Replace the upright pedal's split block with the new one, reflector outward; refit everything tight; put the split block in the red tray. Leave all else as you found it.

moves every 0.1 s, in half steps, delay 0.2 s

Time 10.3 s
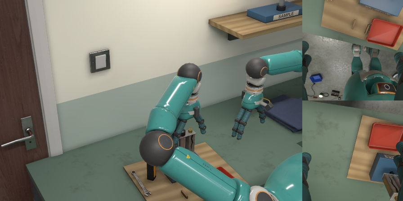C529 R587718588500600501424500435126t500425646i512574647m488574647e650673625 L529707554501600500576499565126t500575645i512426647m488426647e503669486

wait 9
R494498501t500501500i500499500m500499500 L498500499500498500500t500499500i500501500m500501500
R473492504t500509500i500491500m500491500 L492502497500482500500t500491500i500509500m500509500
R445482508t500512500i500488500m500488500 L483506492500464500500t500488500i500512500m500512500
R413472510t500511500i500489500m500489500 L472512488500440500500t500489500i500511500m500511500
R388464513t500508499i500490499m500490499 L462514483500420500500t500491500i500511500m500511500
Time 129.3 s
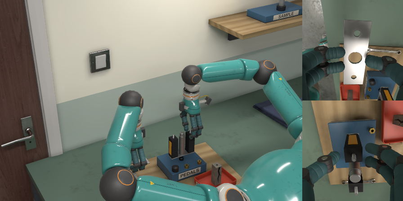C529 R535727602500600500543500410038t500472645i512527647m488527647e605678624 L487720539500600500456500590027t500526631i512482632m488482630e479678470

R565478537500564500500t500505500e569484516 L578500611e524462611
R587494549500586500500t500505500i500495500m500495500e592490525 L578498608
R598496557500598500500t500503499i500497499m500497499e605492522 L576498607502500501500
R602498558500604497500t500513496i500490497m500490497e610496516 L576500607
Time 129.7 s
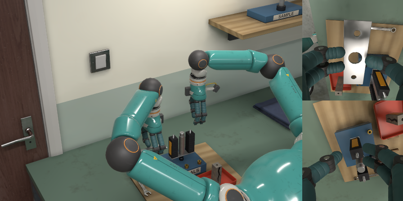C529 R545718608500600500509500400028t500477645i512522647m488522647e619674626 L503720562501600499455501589027t500526631i512482632m488482630e484669494

R602500558500604497500t500503499i500497499m500497499e607504511 L576502607t500491495m500505498
R594498555501598498500t500510497i500492498m500492498e599508505 L571504603
R585498550500588500500t500495502i500503501m500503501e587512500 L563512591
R564500536498566499500e564510497 L542528559503498500500
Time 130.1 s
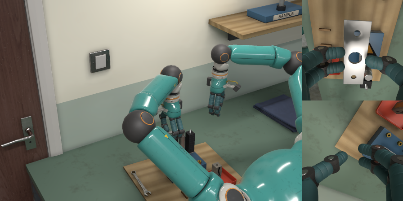C529 R567717620500600500438500421014t500485643i512515645m488516645e642675628 L520720585500600499455501589027t500526631i512482632m488481631e495667518

R541500522498544499500i500505502m500505502 L520538526
R518498509501522498500i500503501 L502528507
R505498504501508498500 L497510500
hold
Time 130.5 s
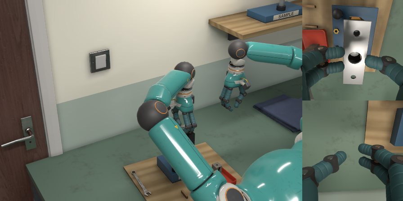C529 R579717627499600500411499455020t500481645i512518646m488518646e652676628 L528726596500600500454500589027t500526630i512481632m488481631e500669526

hold
L501506498500502500500
L500512497
L498516499
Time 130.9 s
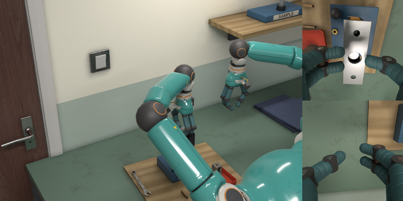C529 R579717627500600500410500456021t500480645i512519647m488519647e652676628 L528727596500600501455500589027t500526630i512481632m488481631e499669526

L500516500
L500514500
L500512500
L500508500
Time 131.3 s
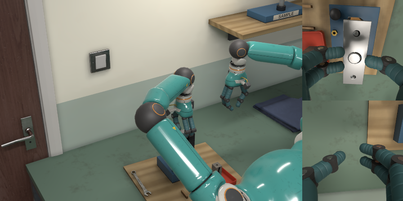C529 R579717627500600500410500456021t500480645i512519647m488519647e652676628 L528730596500600500455500589027t500526630i512481632m488481631e498670527

hold
hold
Rt500502499i500498499m500497499 Lt500496498i500503499m500503499
Rt500510496i500492497m500491497 Lt500500501i500501500m500501500
Rt500503499i500497499m500497499 Lt500502500i500498500m500498500
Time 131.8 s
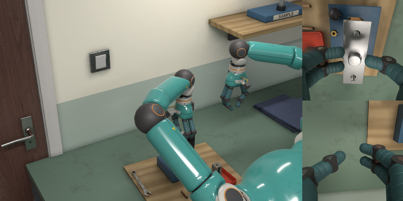C529 R579717627500600500410500456020t500481645i512518646m488518646e652676628 L528731596500600500455500589027t500526630i512481632m488481631e498671527

Rt500510496i500492497m500491497 Lt500503500i500497500m500497500
Rt500497503i500502502m500503502 Lt500505499i500495500m500495500
Rt500503500i500498500m500497500 Lt500507500i500490500m500491500
Rt500494503i500504502m500505502 Lt500505500i500490499m500490500
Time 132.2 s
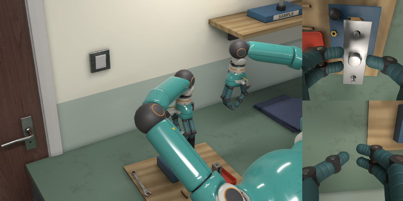C529 R579717627500600500410500456009t500487643i512513645m488512645e652676628 L528732596500600500455500589034t500529630i512478632m488478631e498671527

Lt500502500
Lt500500499
Lt500499499
R490502490 L500484500
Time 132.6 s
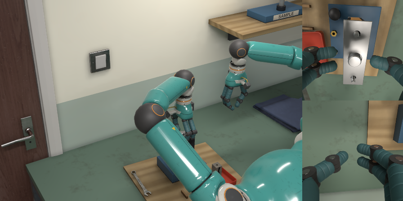C529 R579717627500600500410500456015t500483645i512515646m488515646e652676628 L528732596500600500455500589046t500533630i512470631m488469631e498671527

R473502473 L498456499
R448504453 L487444484
R427506434 L465454457
R413508420e412470486 L444470429
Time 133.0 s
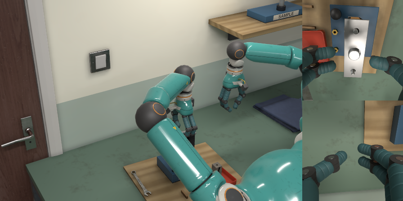C529 R572718620500600500410500456016t500483645i512516646m488516646e646675628 L526723593500600500455500589046t500532629i512469631m488469631e499669525

R408506416e405468478 L427486409
R409506415e402474473 L419496397
R411508419e401482467 L420500395
R411510419e400486461 L419500397497502500500
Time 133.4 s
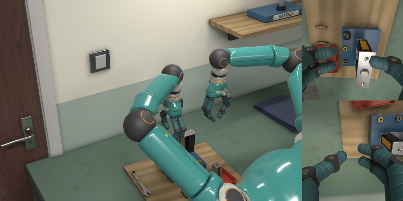C529 R554719605500600500410500456016t500483645i512516646m488516646e626669624 L512720577500600501455499589046t500532629i512469631m488469631e488668506

R411508419e401490454 L420498398
R424526429e414500460 L429498410
R447558450e438516479 L445500428
R472588475e460528499 L465500457
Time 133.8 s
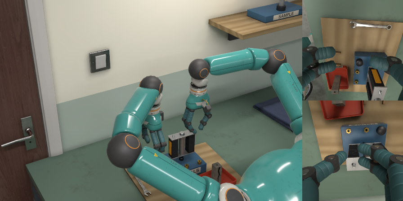C529 R534724587500600500410500456016t500483645i512516646m488516646e605667615 L494720554500600501456500590046t500532629i512469631m488469631e480673483

R489608494e473538514 L487500484
R499602502e482538519 L498500499
R502580501e488530516
R501550498e492516507
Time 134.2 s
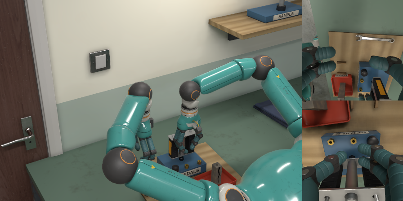C529 R532745585500600500410500456016t500483645i512516646m488516646e598674617 L491720550500600500456500590046t500532629i512469631m488469631e479675477

R501522498e496508502
hold
R500498500500500500500
hold
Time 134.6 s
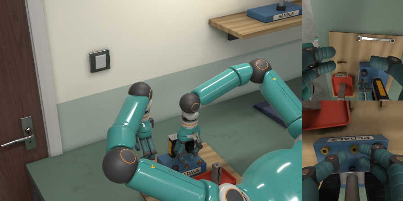C529 R532749585500600500410500456016t500483645i512516646m488516646e597676618 L491720550500600500456500590046t500532629i512469631m488469631e479676477

R499510502
R499528504500498500500
R499536504t500501500m500499500
R500532503t500504499i500498499m500497499
